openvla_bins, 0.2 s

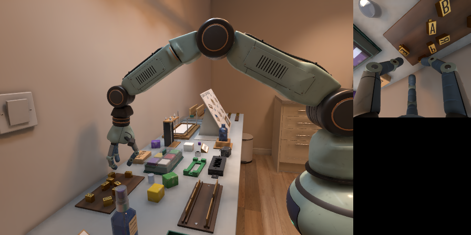R -208 167 741, -9 96 27, -99 -6 -13, 44, tips 0 -30 146, 26 15 147, -26 15 147. Base. Camera 369, -4 -98 -20

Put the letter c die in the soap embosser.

128 128 128 128 128 128 55 128 143 128 134 132 128 139 121 129 128 128 128
